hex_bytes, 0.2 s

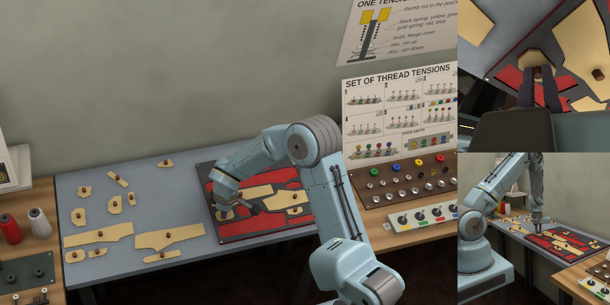R 54 1309 828, 0 100 1, 22 -1 98, 10. Base. Camera 1343, 4 78 63, 100 -5 0

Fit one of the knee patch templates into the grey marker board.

806807842800800800FED800800800
